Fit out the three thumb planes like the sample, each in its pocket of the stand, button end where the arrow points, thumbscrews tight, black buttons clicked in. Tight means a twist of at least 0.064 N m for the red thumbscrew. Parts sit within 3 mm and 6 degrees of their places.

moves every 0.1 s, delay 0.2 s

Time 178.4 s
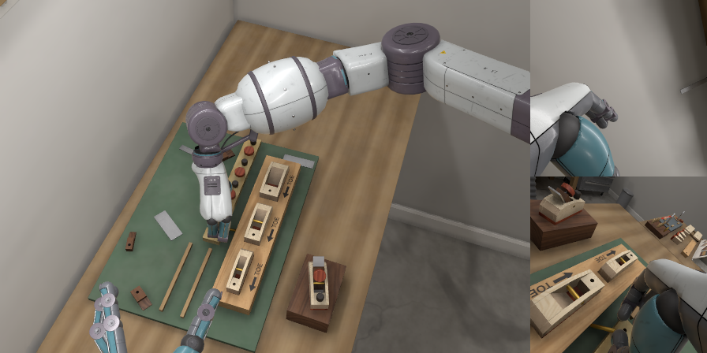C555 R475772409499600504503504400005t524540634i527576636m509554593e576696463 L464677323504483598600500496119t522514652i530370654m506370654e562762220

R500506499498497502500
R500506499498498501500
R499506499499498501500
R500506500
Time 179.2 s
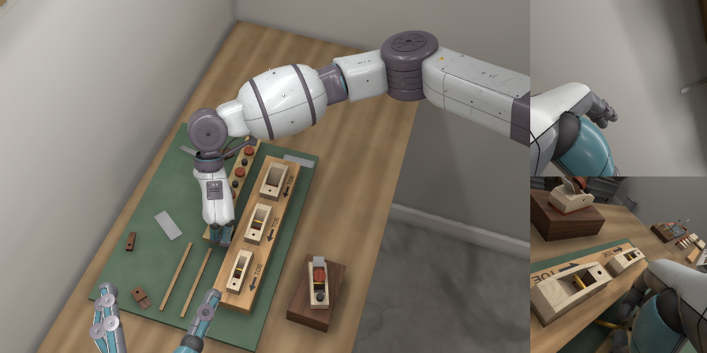C555 R475776409496600501508501400005t524540634i527576636m509554593e576699461 L464677323504483598600500496119t522514652i530370654m506370654e562762220

Rt500504500i500496500
Rt500506500i500495500
Ri501495500
Rt500504500i501494500
Rt500503500i501495500
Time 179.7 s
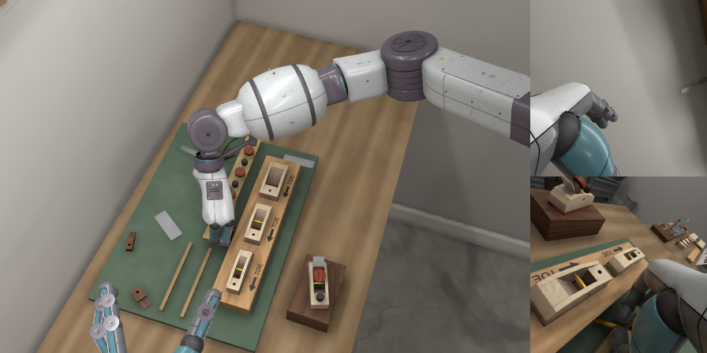C555 R475776409496600501508501400000t524545634i527571636m509554593e576699461 L464677323504483598600500496119t522514652i530370654m506370654e562762220

Rt500504500i500495500
Rt500504499i500499499
Rt500502498i500496498m500500499
Rm500500497
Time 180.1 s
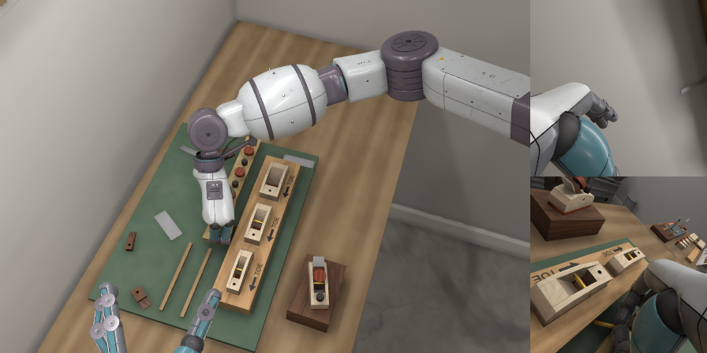C555 R475776409496600501508501400000t524548634i527567636m509554593e576699461 L464677323504483598600500496119t522514652i530370654m506370654e562762220

Rt501503498i501494498m500500496
Rt501505498i501495498m500500496
Rt501506497i501495497m500500496
Rt501507497i501494497m500500496
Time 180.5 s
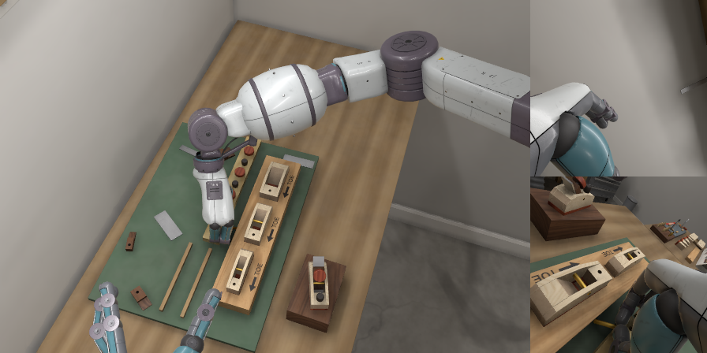C555 R475776409496600501508501400000t524547633i528566636m509554588e576699461 L464677323504483598600500496119t522514652i530370654m506370654e562762220

Ri501493496m500500496
Rt501508496m500500496
hold
Rm500500496
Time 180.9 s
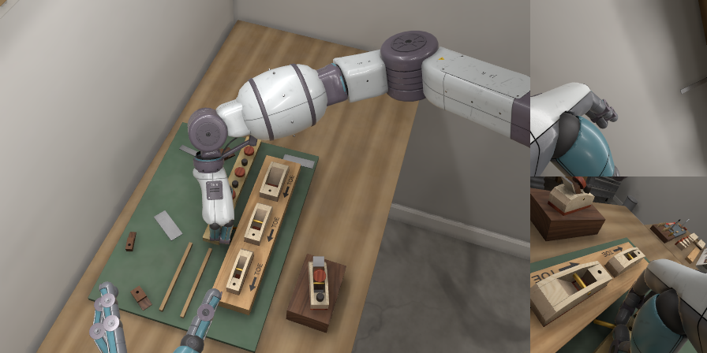C555 R475776409496600501508501400000t524547633i528566636m509554583e576699461 L464677323504483598600500496119t522514652i530370654m506370654e562762220

hold
hold
R500499500m500501498
R499496500
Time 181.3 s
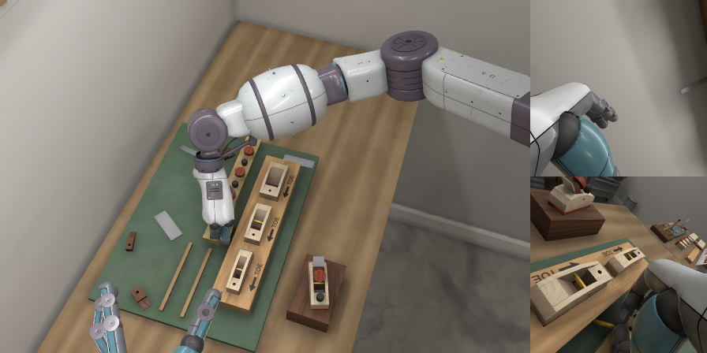C555 R475776409496600501508501400000t524547633i528566636m509554580e576699461 L464677323504483598600500496119t522514652i530370654m506370654e562762220

R498492501
R497488502
R496485503
R497482506500502498500e498489503
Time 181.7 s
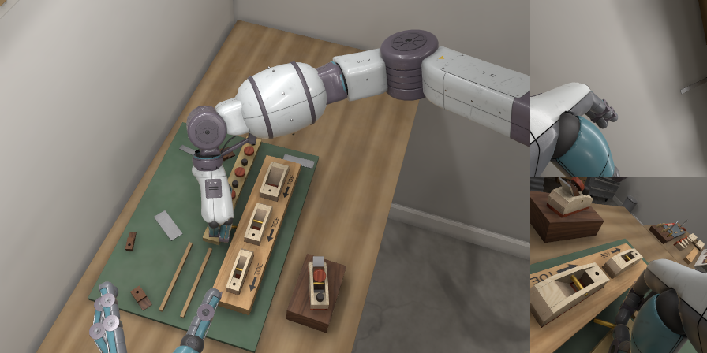C555 R474773409496600501508501400000t524547633i528566636m509555579e575698462 L464677323504483598600500496119t522514652i530370654m506370654e562762220

R500482514499505496500e501488506
R504484524498508494500e507491509
R510489534497512492500e513495510
R514493541497514490500e515495511
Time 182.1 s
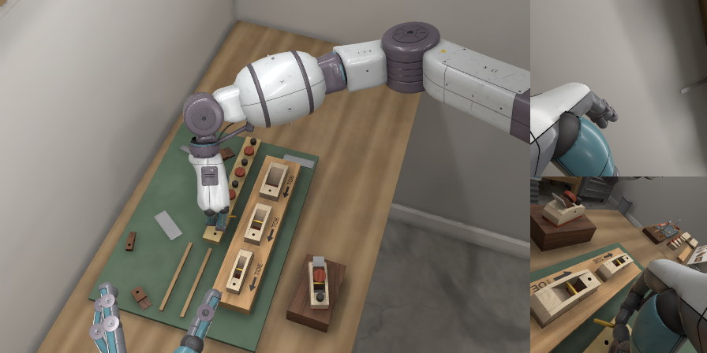C555 R475766414501600500502500400000t524547633i528566636m509555579e576694464 L464677323504483598600500496119t522514652i530370654m506370654e562762220

R516496544497515488500e515495510
R516502543498515488500i502492495m500501500e512498509
R515504542498515488500e511498507
R514506538499513489500i502493496e509498506
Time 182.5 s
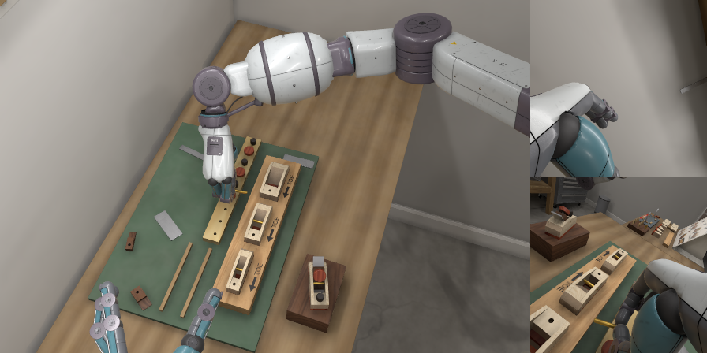C555 R482765431515599494481497402000t524547633i528566636m509555579e582693468 L464677323504483599600500496119t522514652i530370654m506370654e562762220

R515510529500510491500i501493496e509500505
R514511517500506494500
R510507507501503497500
R506505502t501507497
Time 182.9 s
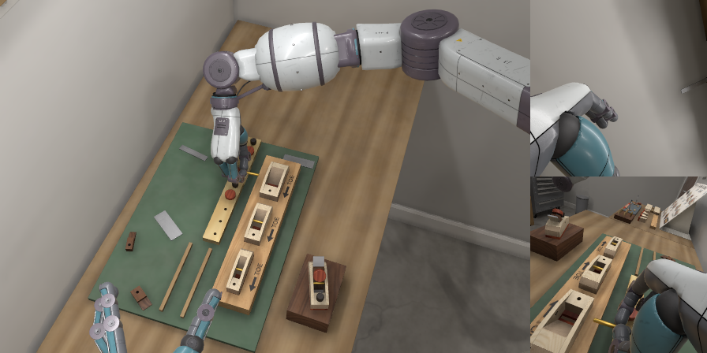C555 R488768443527596489466499406000t524547633i528566636m509556579e586693470 L464677323504483598600500496119t522514652i530370654m506370654e562762220

hold
hold
hold
hold
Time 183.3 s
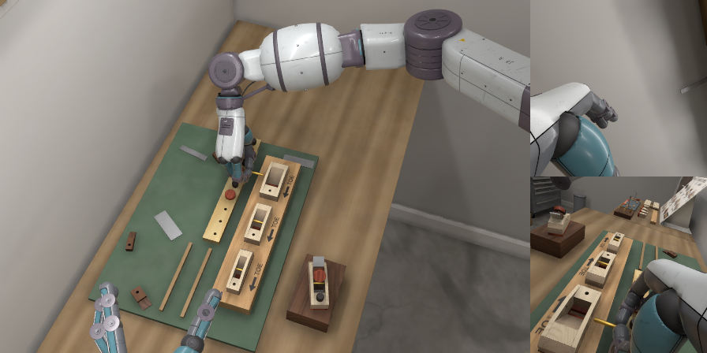C555 R489769444527596490465500406000t524547633i528566636m509556579e587693471 L464677323504483598600500496119t522514652i530370654m506370654e562762220

R502500498500501503500t501506497
R504499497501502506500t501505498i501494497
Ri501495497
R503499499t500503498i500496497
R502500498i500496498m500499501
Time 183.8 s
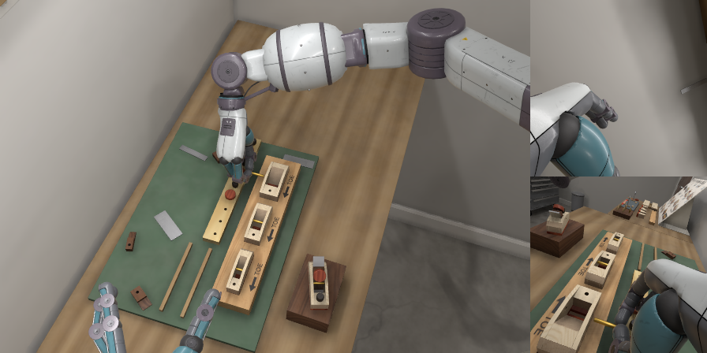C555 R490769443523597490464499407000t524547634i528566636m509556579e592693473 L464677323504483598600500496119t522514652i530370654m506370654e562762220

R503501498t500503499m500499502
Ri501497498m500499503
R502500501m500500503
Rm500500503
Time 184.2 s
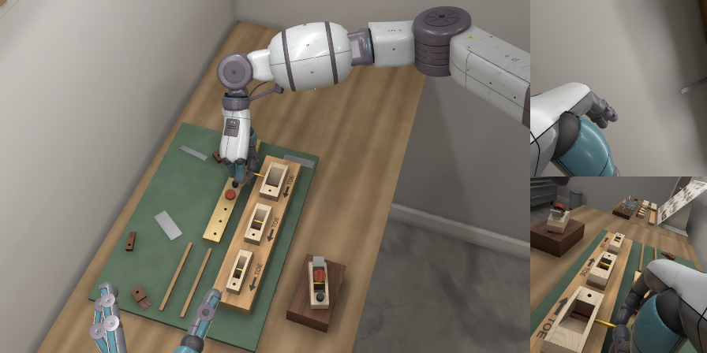C555 R491769443522597490464499407000t524547634i528566636m509555580e593693474 L464677323504483598600500496119t522514652i530370654m506370654e562762220

Rt500502499m500500503
R500500500
R502500499
R505500498
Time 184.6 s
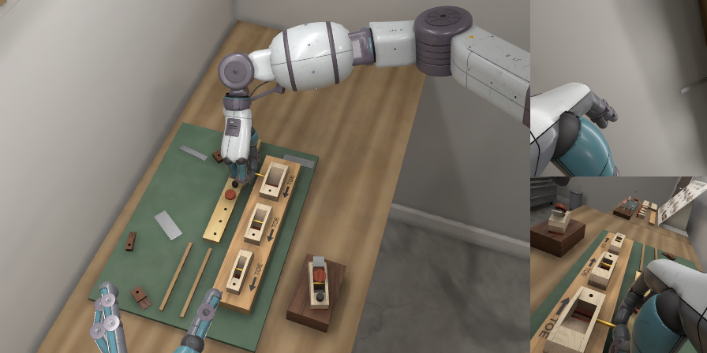C555 R491769443522597490464499407000t524547634i528566636m509555584e593693474 L464677323504483598600500496119t522514652i530370654m506370654e562762220

R506500498
R506500498
R506500498
R506500498
